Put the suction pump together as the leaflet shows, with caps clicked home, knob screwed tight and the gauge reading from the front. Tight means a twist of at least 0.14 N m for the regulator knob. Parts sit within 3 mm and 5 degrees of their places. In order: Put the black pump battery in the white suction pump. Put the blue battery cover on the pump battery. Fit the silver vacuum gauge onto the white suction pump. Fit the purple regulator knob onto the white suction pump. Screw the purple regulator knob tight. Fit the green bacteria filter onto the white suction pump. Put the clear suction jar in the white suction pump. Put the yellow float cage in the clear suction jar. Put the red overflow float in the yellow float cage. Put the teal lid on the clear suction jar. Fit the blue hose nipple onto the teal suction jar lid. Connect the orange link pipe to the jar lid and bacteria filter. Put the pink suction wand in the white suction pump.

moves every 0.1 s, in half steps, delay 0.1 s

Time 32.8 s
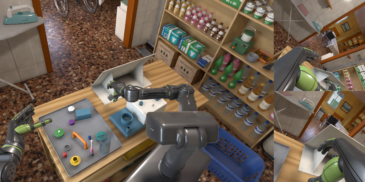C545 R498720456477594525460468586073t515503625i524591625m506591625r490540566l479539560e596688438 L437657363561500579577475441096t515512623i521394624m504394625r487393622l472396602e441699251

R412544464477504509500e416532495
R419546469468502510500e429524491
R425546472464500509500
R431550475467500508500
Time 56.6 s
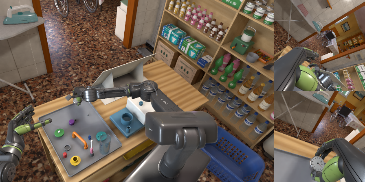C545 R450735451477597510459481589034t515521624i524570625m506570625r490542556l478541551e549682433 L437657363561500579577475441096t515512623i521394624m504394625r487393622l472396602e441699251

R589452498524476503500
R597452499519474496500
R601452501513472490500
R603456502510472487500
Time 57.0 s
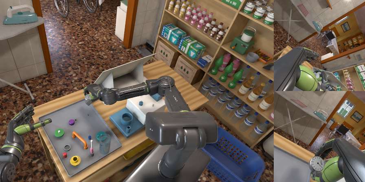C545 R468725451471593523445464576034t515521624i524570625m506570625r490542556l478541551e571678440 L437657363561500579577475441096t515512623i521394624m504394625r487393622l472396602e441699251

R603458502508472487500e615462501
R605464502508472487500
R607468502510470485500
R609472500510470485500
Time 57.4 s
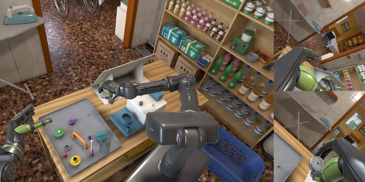C545 R490716451475594524428465560034t515521624i524570625m506570625r490542556l478541551e596671440 L437657363561500579577475441096t515512623i521394624m504394625r487393622l472396602e441699251

R607474500508472485500
R607480502508472485500
R607484502508470485500
R609488502508470483500
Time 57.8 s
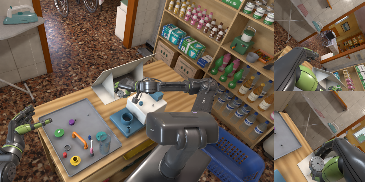C545 R513712451480594526414470541034t515521624i524570625m506570625r490542556l478541551e621670431 L437657363561500579577475441096t515512623i521394624m504394625r487393622l472396602e441699252

R609492502506470483500
R605500502500472482500
R598506505492472481500
R584510505482474481500
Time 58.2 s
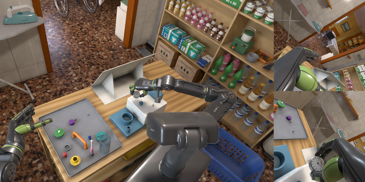C545 R533710452485595527405478522034t515521624i524570625m506570625r490542556l478541551e640672417 L437657363561500579577475441096t515512623i521394624m504394625r487393622l472396602e441699252

R566510507474478484500
R554512507467480488500e496510501
R548514506465482489500e493508509
R546516506467484492500
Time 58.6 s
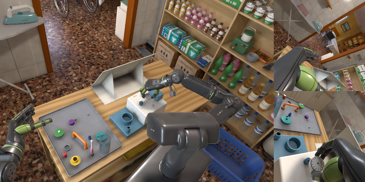C545 R552714452494599508400493505034t515521624i524570625m506570625r490542556l478541551e644674412 L437657363561500579577475441096t515512623i521394624m504394625r487393622l472396602e441699252

R544524504471484492500
R534528501482488496500
R524530499492492499500
R514518498
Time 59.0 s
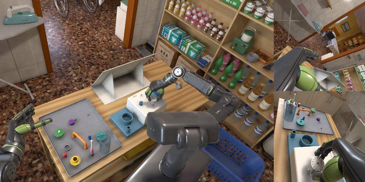C545 R560719453498599488400498495034t515521624i524570625m506570625r490542556l478541551e642673414 L437657364561500579577475441096t515512623i521394624m504394625r487393622l472396602e441699252

hold
hold
hold
hold
hold
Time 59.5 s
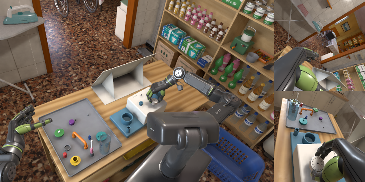C545 R562722453499599487400498493034t515521624i524570625m506570625r490542556l478541551e643673414 L437657364561500579577475441096t515512623i521394624m504394625r487393622l472396602e441699252

R499496496
hold
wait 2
R500502498498500498500
R502508498
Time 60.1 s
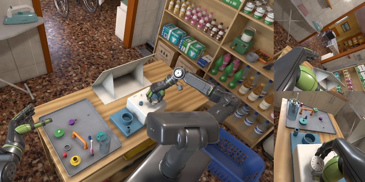C545 R562721452499599487400498493034t515521624i524570625m506570625r490542556l478541551e643673414 L437657364561500579577475441096t515512623i521394624m504394625r487393622l472396602e441699252

R502508498
R502506498500500498500
R500504498
R501506496
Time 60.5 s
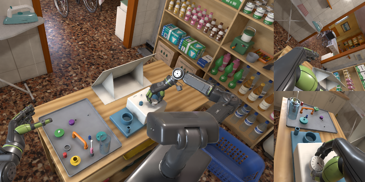C545 R562723453500599486400499493034t515521624i524570625m506570625r490542556l478541551e642673414 L437657364561500579577475441096t515512623i521394624m504394625r487393622l472396602e441699252

R501508496
R501508496
hold
hold
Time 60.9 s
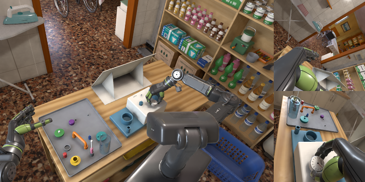C545 R562726453501599486400500493034t515521624i524570625m506570625r490542556l478541551e642673415 L437657364561500579577475441096t515512623i521394624m504394625r487393622l472396602e441699252

hold
R501502496t503532490i497483495m500485495r499501500
R501506496t504535488i497481495m500483494
R501512496t504536487i497481494m500482493
R501516496
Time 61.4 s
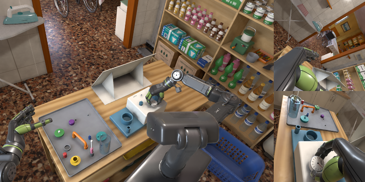C545 R562727453500599486400499493033t515521624i523570625m506570625r490543556l478541551e642673415 L437657364561500579577475441096t515512623i521394624m504394625r487393622l472396602e441699252

R503520496m499483494
R503526496l500501499
R502530498
R504532497
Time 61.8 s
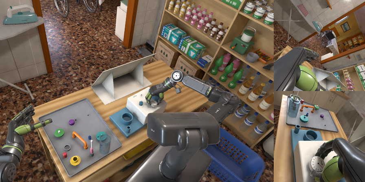C545 R562727453500599486400499493033t515520624i523569625m506568625r489543556l478541551e642673415 L437657363561500579577476441096t515512623i521394624m504394625r487393622l472396602e441699252

R504532497
R500500502500500500500
hold
hold
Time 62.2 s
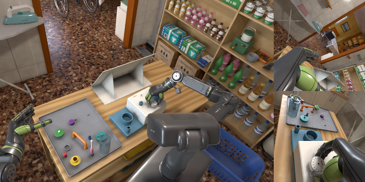C545 R562727453500599487400499493033t515520624i523568625m506568624r489543556l478542551e642673415 L437657363561500579577476441096t515512623i521394624m504394625r487393622l472396602e441699252

hold
R500502502
R500500502
R502500500498500498500
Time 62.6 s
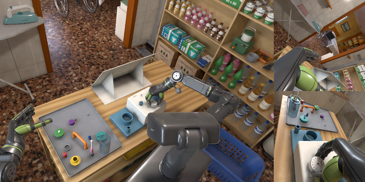C545 R562727453499599487400498493033t516519624i523568625m506568625r489543556l478542551e642673415 L437657363561500579577475441096t515512623i521394624m504394625r487393622l472396602e441699252

R504502501
R504500501498502498500
hold
R504496501
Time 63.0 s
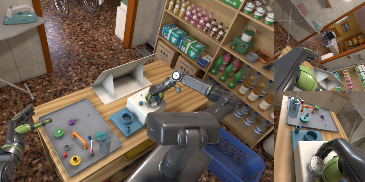C545 R562727453500599485400499493033t516520624i523569625m506568625r489543556l478542551e641673415 L437657363561500579577475441096t515512623i521394624m504394625r487393622l472396602e441699252

R504492501t502537487i499483495m500484493
hold
hold
hold
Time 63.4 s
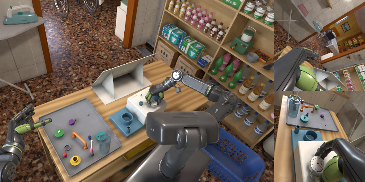C545 R562727453500599485400499494033t516520624i525569625m507569625r489543556l478542551e642673415 L437657364561500579577475441096t515512623i521394624m504394625r487393622l472396602e441699252

R502496500t502533490i497484495m499484494
R502498500t501515497i499492498m500492498
R502486500t500499500i500501500m500501500
R502470500t500498500i500503500m500503500
R502452498t500496500i500504500m500504500
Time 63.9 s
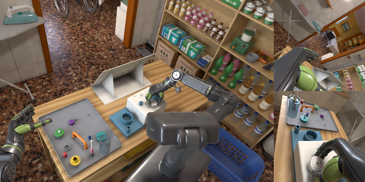C545 R562726453501599485400500494036t516519624i525571625m507571625r489543556l478542551e642673415 L437657363561500579577475441096t515512623i521394624m504394625r487393622l472396602e441699252

R502444498t500489500i500512500m500512500r500499502l500499501
R500442498t500491500i500510500m500511500r500500504l501497503
R498444498t499495500i499507500r500499503l501498504
R498454498r500498506l501498506
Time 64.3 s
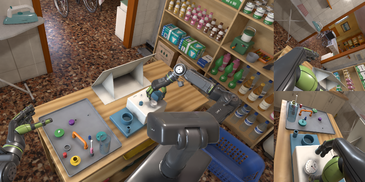C545 R562715453500599485400499494056t516510624i525581625m507581625r490542559l478540553e642672415 L437657363561500579577475441096t515512623i521394624m504394625r487393622l472396602e441699252

R500464498t500501500
R500478498t500501500r500500504
Rr500500502l501500502
Rr500500502
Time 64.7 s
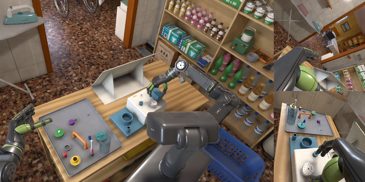C545 R562709453501599485400500494056t515511624i524582625m507582625r490541564l478539558e641672415 L437657364561500579577475441096t515512623i521394624m504394625r487393622l472396602e441699252

Rl500500502
Rl500500501
Rt500498501i499504501m499495499
Rt500491501i497512501m498479489
Rt500483500i494519500m499466471
Rt500480498i494519498m501468455
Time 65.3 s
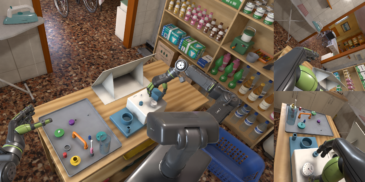C545 R562709453501599485400500494058t515508625i523587626m505575623r490540566l478539559e641672415 L437657364561500579577475441096t515512623i521394624m504394625r487393622l472396602e441699252

Ri494511497m502482462
hold
Rm500499493
Rm500500498
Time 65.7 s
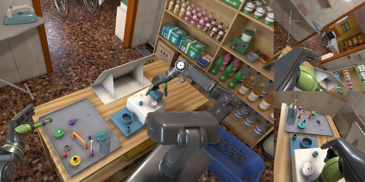C545 R562709453501599485400500494070t515488623i516605624m506543577r490540566l478539559e641672415 L437657364561500579577475441096t515512623i521394624m504394625r487393622l472396602e441699252

hold
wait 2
R489492492506500501500t500505501i500491502
R473486488514500502500t500511502i500482502
R462488485524500505500t500515501
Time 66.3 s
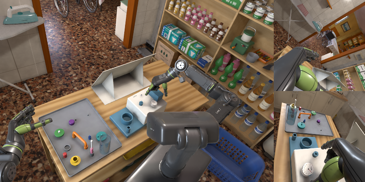C545 R561708453500599487400499494069t515489623i515603624m506543575r490540566l478539559e641672415 L437657364561500579577475441096t515512623i521394624m504394625r487393622l472396602e441699252

R458496482531500508500t500513500i500489500
R454502480535502511500t500510500i500497500
R448506479537502513500t500504500i500496500
R432512477534500515500t500505500i500496500
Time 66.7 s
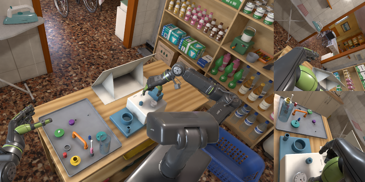C545 R552708451496600507400496494044t515505625i515586626m506543575r490540566l478539559e642672414 L437657363561500579577475441096t515512623i521394624m504394625r487393622l472396602e441699252

R419516475526500516500
R406520475514500514500
R400524477502500512500i500497500
R396526476497500510500t500510499i501489499m500500497r500500499l500501498
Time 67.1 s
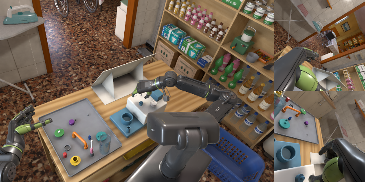C545 R535711447486596526401487493038t515510625i515583626m506543575r490540566l478539559e638671419 L437657363561500579577475441096t515512623i521394624m504394625r487393622l472396602e441699252

R398526476497500510500t500503500i500496500m500500499r501500500l501500500
R400528477497500510500t500499500i500503500r500500501e414492553
R400528477497500508500t500496500m500500501e407494548
R400528479497500508500m500500501e401500543
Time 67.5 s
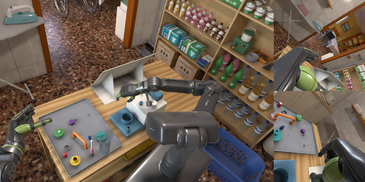C545 R512717442479595523402480493031t515514624i515578626m506543573r490540566l479539559e621670431 L437657364561500579577475441096t515512623i521394624m504394625r487393622l472396602e441698251

R398534478497500508500
R398532478497500508500
R400534479497500506500
R400534481497500506500
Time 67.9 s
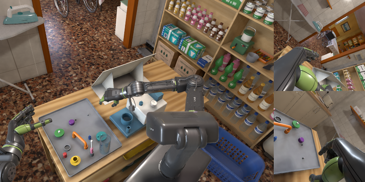C545 R493723438475595521403476493036t515512624i515582625m506543574r490540566l479539559e601671439 L437657363561500579577475441096t515512623i521394624m504394625r487393622l472396602e441699251

R402536481495502505500
R402538481492502499500e391524498
R401542483487502490500e382508490
R413538488485502480500
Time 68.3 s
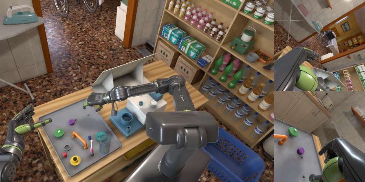C545 R468733433473595516404473494036t515512624i515582625m506543574r490540566l479539559e578677441 L437657363561500579577475441096t515512623i521394624m504394625r487393622l472396602e441698251

R424534492484502472500
R434532493484502470500
R443536490486500472500
R459538490490500481500
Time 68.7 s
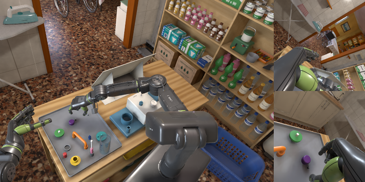C545 R451741430491600504400491497036t515512624i515582625m506543574r490540566l479539559e554676436 L436657363561500579577475441096t515512623i521394624m504394625r487393622l472396602e441699251

R477532493
R492520499
R500504500500500500500
R504498501
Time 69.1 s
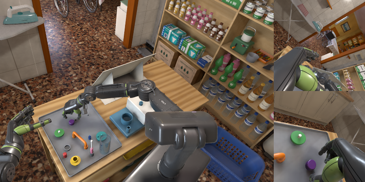C545 R445748428500600500400500497036t515512624i515582625m506543574r490540566l479539559e543681430 L436657363561499579577475441096t515512623i521394624m504394625r487393622l472396602e441698251

hold
hold
hold
R504498501
R506498503
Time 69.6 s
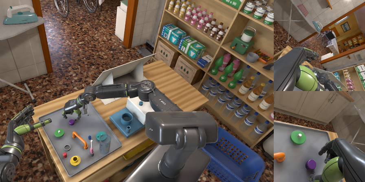C545 R445748428501600500400501497036t515512624i515582625m506543574r490540566l479539559e543681430 L436657363561500579577475441096t515512623i521394624m504394625r487393622l472396602e441699251

hold
hold
hold
R496508499
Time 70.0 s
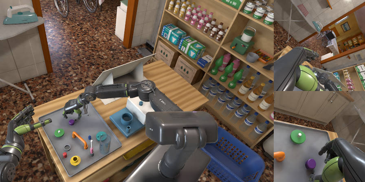C545 R445748429501600500400501497036t515512624i515582625m506543574r490540566l479539559e543681430 L437657363561500579577475441096t515512623i521394624m504394625r487393622l472396602e441699251

R492520501
R492532499
R496538501
R498536500
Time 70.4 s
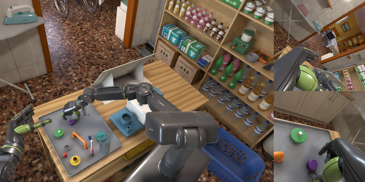C545 R443754429501600499400501497036t515512624i515582625m506543574r490540566l479539559e541684428 L436657363561500579577475441096t515512623i521394624m504394625r487393622l472396602e441699251

R502528500
R504512501
R504502499
hold
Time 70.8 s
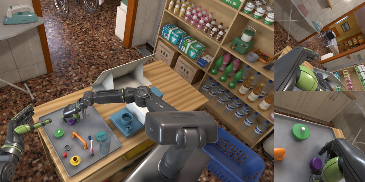C545 R443759429501600499400501497036t515512624i515582625m506543574r490540566l479539559e540688426 L437657363561500579577475441096t515512623i521394624m504394625r487393622l472396602e441699251

hold
Rt500506500i500495500
hold
Rt500506500i500495500
Rt500504500i500495500
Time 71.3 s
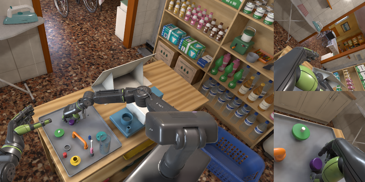C545 R443759429501600500400501497030t515515624i515578626m506543574r490540566l479539559e540688426 L437657363561500579577475441096t515512623i521394624m504394625r487393622l472396602e441699251

Rt500503500i500495500
Rt500503500i500495500
Rt500503500i500495500
Rt500504500i500495500
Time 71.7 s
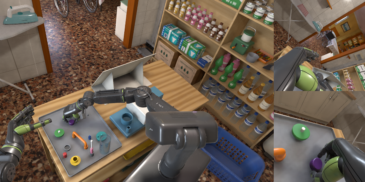C545 R443759429501600500400501497022t515520624i515572626m506543574r490540566l479539559e540688426 L437657363561500579577475441096t515512623i521394624m504394625r487393622l472396602e441699251

Rt500504500i500495500
Rt500504500i500495500
Rt500504500i500494500
Rt500502500i500496499
Rt500509498i501490497m500500498r500500498l500501498
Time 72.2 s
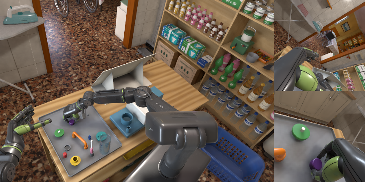C545 R443759429501600500400501497016t515523624i515567626m506543574r490540566l479539559e540688426 L437657363561500579577475441096t515512623i521394624m504394625r487393622l472396602e441699251

Rt501515496i502485495m500500497r500500497l500500497
Rt501518495i502484495m500500497
R502490500t501518495i502483495m500500497r500500497l501500497e496490499
R502482500m500500497r500500497
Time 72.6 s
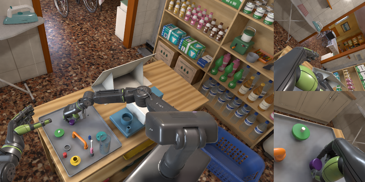C545 R443759429501600500400501497015t515524624i515565625m507544572r490540564l479539557e540688426 L437657363561500579577475441096t515512623i521394624m504394625r487393622l472396602e441699251

R502468498i503483495m500500497l501501498
R504458499t501517496m500500497r500500497l500500498
R504452501
R504456501m500500497r500501497l500500498
